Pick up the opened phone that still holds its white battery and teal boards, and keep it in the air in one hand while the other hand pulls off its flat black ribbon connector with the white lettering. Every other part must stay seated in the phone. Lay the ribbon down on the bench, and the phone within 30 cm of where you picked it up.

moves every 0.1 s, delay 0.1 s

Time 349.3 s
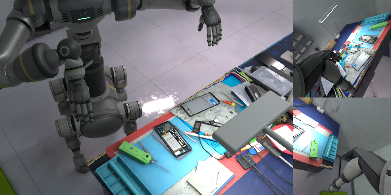C547 R453689415500600500532500405081t513490603i518589604m503590605r489590602l476588586e371676437 L558674497500600500468500595081t513510603i518411604m503411605r489410602l476412586e554683578

hold
Lm500501500
Li498500500m500516499r500509501l500502501
Li497500500m500537488r500536496l502520506
Li496500500m501548468r502554473l505545497
Li497500500m502537463r502546457l506552474
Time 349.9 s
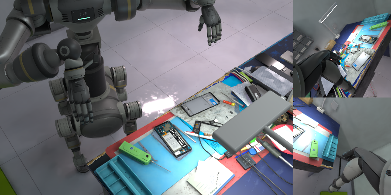C547 R453689415500600500532500405081t513490603i518589604m503590605r489590602l476588586e371676437 L558674497500600500468500595069t513510603i515411604m504446594r489444598l478432591e554683578

Li498500500m502517472r502523461l504535460
hold
Lm500502494l500500487
Lm500500496r500500498l501500498
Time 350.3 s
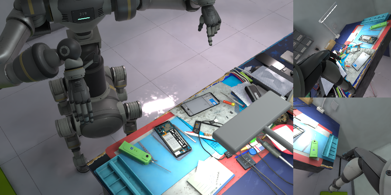C547 R453689415500600500532500405081t513490603i518589604m503590605r489590602l476588586e371676437 L558674497500600500468500595061t513511603i513411604m505463566r491467559l482467553e554683578

Lr500499497l500500498
Ri501500500r500491501l500498501 Lm500500498r500499497l500500498
Rm501500500r500464495l502480506 Lr500499497
Ri502500500m502500500r502446473l505455497 Ll500500499
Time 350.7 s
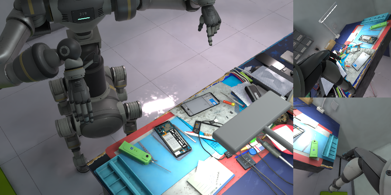C547 R453689415500600500532500405081t513490603i518589604m503590605r489585603l476586587e371676437 L558674497500600500468500595061t513511603i513411604m505463563r491466556l482467551e554683578

Rr502455456l506448474
Rl504465460
hold
Rl500499486
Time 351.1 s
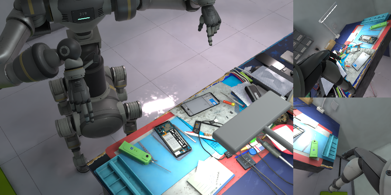C547 R453689415500600500532500405081t513489603i520589604m505590605r491533560l482532555e371676437 L558674497500600500468500595061t513511603i513411604m505464562r491466555l482467550e554683578

Rr500500498l501500498
Rr500500498l501500498
R502501501501500499500
R505503502502501497500r500500498
R507504504503502494500l500500499e500502500
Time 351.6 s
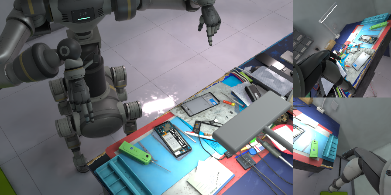C547 R453690415501600501532500405081t513489603i520589604m505590605r491533558l483532551e371677437 L558674497500600500468500595061t513511603i513411604m505464562r491466555l482467550e554683578

R510506506505503492500e499501500
R513507507507504490500r500500499e500502501
R516508509509505488500e501505501
R518509511510506486500r500501499e500506501
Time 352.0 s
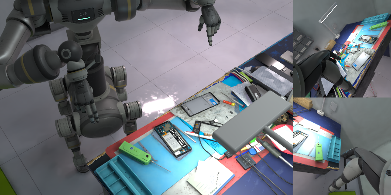C547 R458692417512599507528504404081t513489603i520589604m505590605r491533557l482532550e371677437 L558674497500600500468500595061t513511603i513411604m505464562r491466555l482467550e554683578

R520510513513508485500e500507501
R521510516515509483500e500507502
R523509518518510482500e500508502
R524508519521511481500e500509502
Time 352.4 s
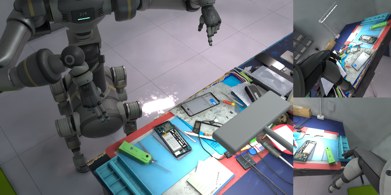C547 R467696424535591523519517403081t513489603i520589604m505590605r492534556l482532550e372680438 L558674497500600500468500595061t513511603i513411604m505464562r491466555l482467550e554683578

R524508520524513481500e501509502
R524506522527515481500e500510503
R524504523530516481500e501510503
R523503523533517481500e500511503
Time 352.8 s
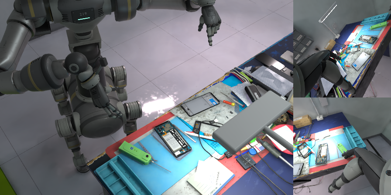C547 R479698434567561543509550414081t513489603i520589604m505590605r492534556l482532550e372685439 L558674497500600500468500595061t513511603i513411604m505464562r491466555l482467550e554683578

R522502522536517483500e500512504
R520500520540518484500e501512504
R519498519543519485500e500511504
R516498517545519487500e500512504
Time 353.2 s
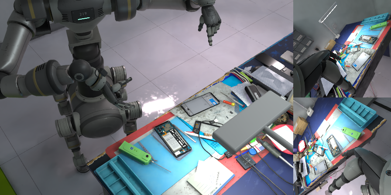C547 R489697444588516544508587452081t513489603i520589604m505590605r492534556l482532550e372690441 L558674497500600500468500595061t513511603i513411604m505464562r491466555l482467550e554683578

R515497515547518489500e500512505
R513498513550517490500e500513505
R511498510551517491500e500512506
R509500508553516493500e499512506
